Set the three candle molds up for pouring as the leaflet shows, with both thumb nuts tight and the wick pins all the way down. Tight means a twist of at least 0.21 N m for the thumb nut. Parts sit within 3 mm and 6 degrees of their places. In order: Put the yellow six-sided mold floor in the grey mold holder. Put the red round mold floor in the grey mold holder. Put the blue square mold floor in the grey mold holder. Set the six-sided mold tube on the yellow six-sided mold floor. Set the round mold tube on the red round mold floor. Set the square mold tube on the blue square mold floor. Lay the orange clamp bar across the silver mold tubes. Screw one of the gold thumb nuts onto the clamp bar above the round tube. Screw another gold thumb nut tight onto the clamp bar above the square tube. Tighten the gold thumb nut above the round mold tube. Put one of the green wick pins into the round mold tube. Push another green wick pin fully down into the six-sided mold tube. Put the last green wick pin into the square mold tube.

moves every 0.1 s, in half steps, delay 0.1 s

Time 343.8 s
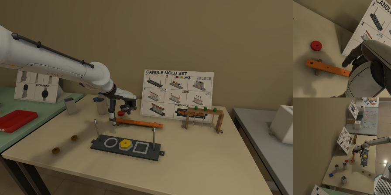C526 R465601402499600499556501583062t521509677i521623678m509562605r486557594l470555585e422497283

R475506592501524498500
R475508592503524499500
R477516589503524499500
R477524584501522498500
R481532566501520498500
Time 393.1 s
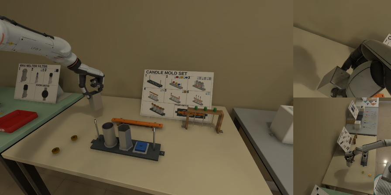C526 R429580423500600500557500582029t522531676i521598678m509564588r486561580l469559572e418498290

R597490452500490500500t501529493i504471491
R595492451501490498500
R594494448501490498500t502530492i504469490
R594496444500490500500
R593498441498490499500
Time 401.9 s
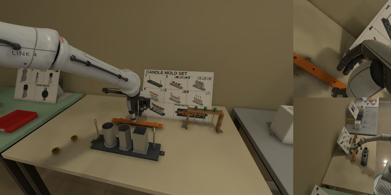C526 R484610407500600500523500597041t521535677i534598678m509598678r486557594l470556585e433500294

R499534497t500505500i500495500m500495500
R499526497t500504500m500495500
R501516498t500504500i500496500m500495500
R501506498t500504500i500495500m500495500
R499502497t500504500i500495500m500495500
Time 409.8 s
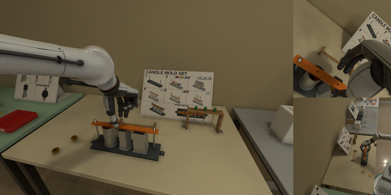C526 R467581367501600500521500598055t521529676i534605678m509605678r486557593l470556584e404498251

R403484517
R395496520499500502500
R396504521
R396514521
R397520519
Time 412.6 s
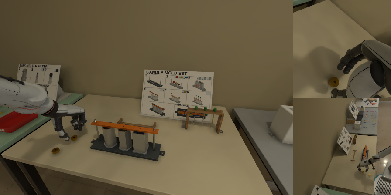C526 R406614380500600500521500598048t521532676i534602678m509601678r486557594l469556584e420496259

R501530498t500503500i500496500m500495500
R502522501t500503500i500496500m500495500
R503514499i500496500m500495500
R501504498t500503500i500496500m500495500
Rt500503500i500496500m500495500
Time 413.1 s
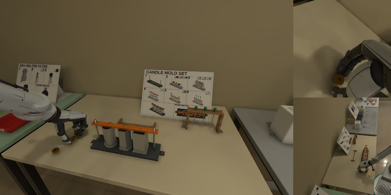C526 R406619380500600500521500598038t521535676i534596678m509594678r486557594l469556584e419496263

Rt500504500i500496500m500495500
R503502499i500496500m500495500
Rt500505500i500496500m500495500
Ri500496500m500495500
Rt500506500i500496500m500495500
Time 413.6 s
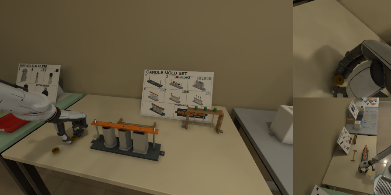C526 R406619379500600499521501598029t521537677i534590678m509586678r486557594l469556584e419496263

Rt500506500i500496500m500495500
Rt500507500i500496500m500495500
Rt500503499i500496500m500500499
Ri500496500m500500499
Ri500495500
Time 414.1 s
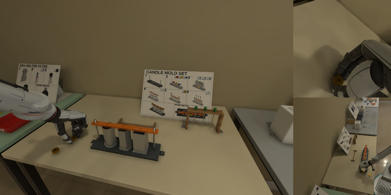C526 R406619380500600499521501598024t521539677i534584678m509584678r486557594l469556584e419496263

Rt501509498i499499499m500496499r500500499l501500500
R504492497501502498500t501514497i499498498m500494498r500500496l501500497
R504470497500506500500t502518497i499496498m500493498l501501496
R505442498502510501500t501515497i499494498r500500496
R511420496500516500500m499492497r500500496l501501496
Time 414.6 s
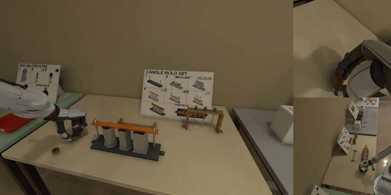C526 R407613379500600500526500597020t522543677i534585678m509583679r486557590l470556581e420496258

R521408494500522500500i498493498r500500496
R532408493498524499500r500501496l501501497
R546412492498524499500r500501496l500501497
R558418491498524499500
R570428490498526499500t500513497r499501496l500501497
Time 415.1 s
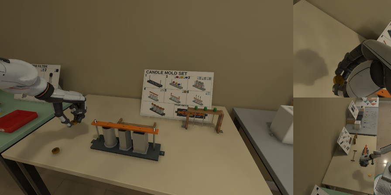C526 R417589378500600501547499588020t522542677i533585678m508583679r486557584l470558576e421499246

R578442487498526499500
R587456487498524499500i499493498m500492496r499501497l500501497
R587476487498522499500r500502498
R575496488499520497500
R551514492499516497500
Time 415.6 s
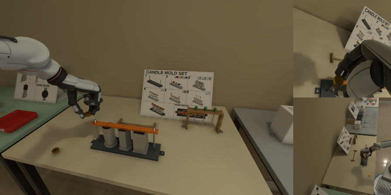C526 R438580374499600501565500576020t521542677i533584678m509582678r486559580l469559572e416500243

R529520496499510497500r499502499
R512510499
hold
hold
R501500498
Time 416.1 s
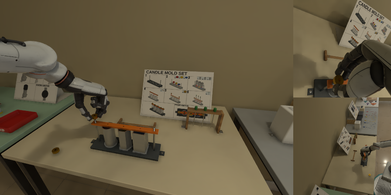C526 R442582374500600500568500573020t521542677i533584678m509582678r485561579l469559572e416499244

hold
hold
R501500498
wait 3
R500502500
R498504499t499514496
R499504497
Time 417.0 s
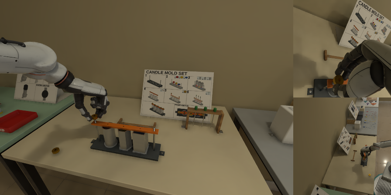C526 R442583374500600500568500573020t521542677i533584678m509582678r485561579l469559572e416499245

R501502498
R503504499
R501506498
R500504500
R500504500
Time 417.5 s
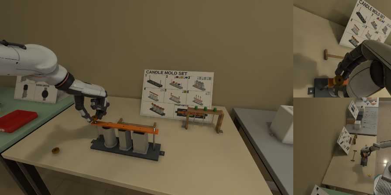C526 R442585373500600500568500573020t520542677i533584678m509583678r485561579l469559572e416499245

hold
hold
hold
hold
R501504498
R501508498
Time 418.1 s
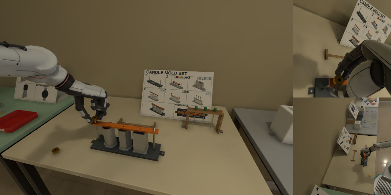C526 R442585373500600500568500573020t520542677i533584678m509583678r485561579l469559572e416499245

R501508498
R503506499500504500500
R501504498500530500500
R501500498500556500500
R501500498498568499500
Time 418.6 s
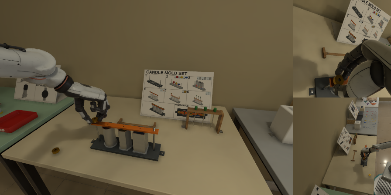C526 R442587373500600501582500557020t520542677i533584678m509583678r485561579l469559572e418498249

R501500498498572499500
R501500498498574499500
R501502498497568501500
R501502498497542501500
hold
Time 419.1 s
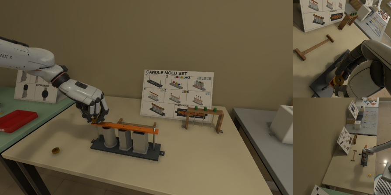C526 R442587373501600501600499501020t519541677i533584678m509583678r485561579l469559572e418496268

R501500498497502501500
Rt502514497i499495498
Rt502512498i499496499
R504500497t501507499i500498499m500495498
R513498500t500503500i500499500m500498500
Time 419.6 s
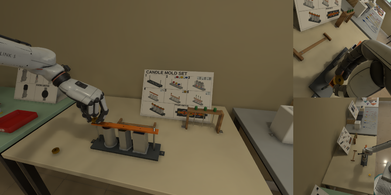C526 R442587373500600500600500501021t520541677i533584678m509582678r485561579l469559572e418496269

R521496502500498500500t499500499i500501500m500501500l500500501
R520496505501498498500t500501499m500503500l500500501
R513498509501498498500t500504498i500503500m500504500l501500500
R510500512501496498500t501506499i500503500m500504500l501500500
R511500514t503504499i500508500m500507500r500499502l501499501
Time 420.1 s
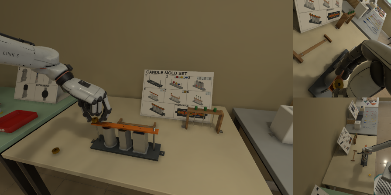C526 R445586375500600499600500503035t517530678i533586678m509585678r485561579l469559572e418496269

R514498513500496500500t504502498i500512500m500513500r500500505l500500504
R515498510t505504498r500498505l500499505
R516498508503498499500t504507498r501495506l502496506
R515498505503496499500t503509498r500497508l501497507
R517498502t501510499
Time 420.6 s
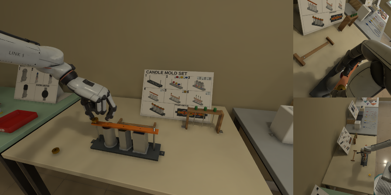C526 R447587378500600500600500506050t524527676i533598678m509598678r486556588l470555580e418496271

R516498499501496498500t499511499r500501505l500501504
R517498497501496498500t497511499r500500503l501500502
R517498493500496500500t495510499r500500502
R516498490500496500500t493508499
R512500488501496498500t491504499
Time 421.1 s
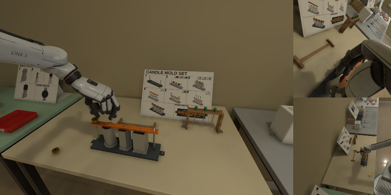C526 R451586378500600500600500508041t529536676i533598678m509598678r486557593l470556584e418496270

R512500486500496500500t489503499
R511500483500494500500t487500500
R507498481t486495501
R500498482500496500500t490491501
R498500486500496500500t493488501
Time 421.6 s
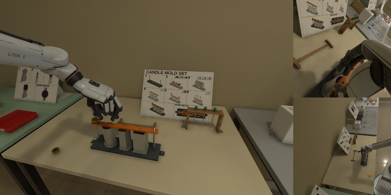C526 R453586375501600500599499511033t519544675i533598678m509598678r486557593l470556584e418496266

R496500485498494499500t495486502
R492500485t497483502
R490500488500496500500t500483502
R489500490t503485502
R488500492500496500500t506487502
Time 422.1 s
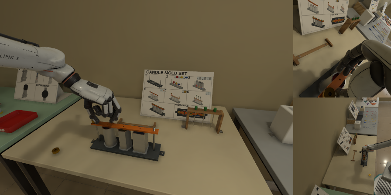C526 R452586371501600500599499515045t513532675i533598678m509598678r486557593l470556584e418496262

R487500494t508490502
R487500496502498501500t509494501
R487500500502498501500t508498501
R486498502500496500500t508501501
R488498503t507504500
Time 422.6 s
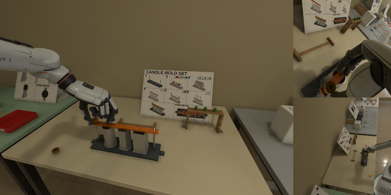C526 R448587371501600500598499519054t520523677i533598678m509598678r486557593l470556584e418496260

R489498504499498502500t506506500
R489498508499496502500t503507499
R491498509t502507499
R493500510502498501500t501507499
R494498513502496501500t501507499
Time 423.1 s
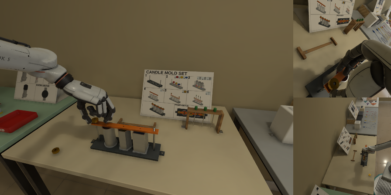C526 R446587372501600499598500522049t522528677i533598678m509598678r486557593l470556584e418496261

R496498513t502507500
R497498514502498501500t502507500
R501498516502498501500t502507499
R505498513501496498500t502507499
R507498512t501508499
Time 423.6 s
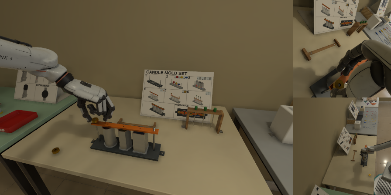C526 R444587376501600499597500525047t523529677i533598678m509598678r486557593l470556584e418496263

R509498513500498500500
R512498512502496501500t500509499
R515498510
R515498505501496498500t498510498
R516498503
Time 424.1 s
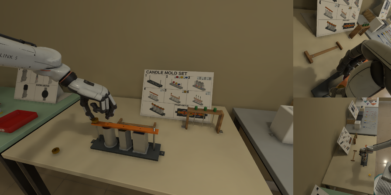C526 R446587379501600500596500528046t526531677i533598678m509598678r486557593l470556584e418496265

R517498502500496500500t495510498
R518500500t494508498
R513500495t492506498
Rt491502499
hold
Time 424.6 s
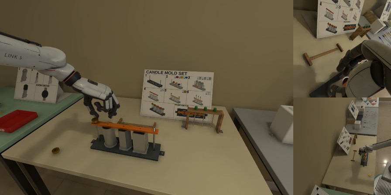C526 R449587380500600500596500529039t526537676i533598678m509598678r486557593l470556584e418496266

Rt489500500
Rt488499500
R508500493500496500500t487499500
R512500490t487498499
R516500486498494499500t486498499
R515500483t484498499
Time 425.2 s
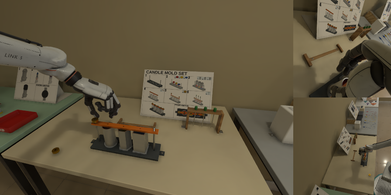C526 R450587380500600500595500530042t528535676i533598678m509598678r486557593l470556584e418496265

R514500480498494499500t482498499
R511500478500492500500t479497499
R505500476500492500500t480491499
R501502480500494500500t489487501
R498500486500494500500t495485501
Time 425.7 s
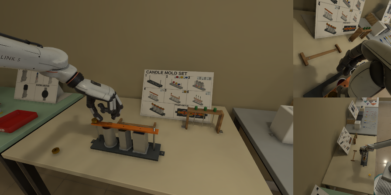C526 R453587376500600500594499534039t508537674i533598678m509598678r486557593l470556584e417496260

R495500487t499489501
R495500487500496500500t503493501
R495498488t506497502
R494498490500498500500t512504501
R491500491500496500500t512507501
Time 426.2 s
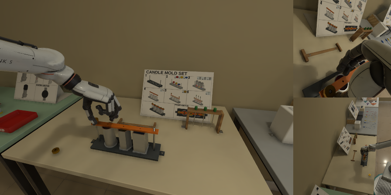C526 R451587373501600500593499537050t512527676i533598678m509598678r486557593l470556584e417497256

R490500493t511507500
R488498497500496500500t510505500
R487498500t510503500
R486498502500498500500t510502500
R486498506499498502500t511501501
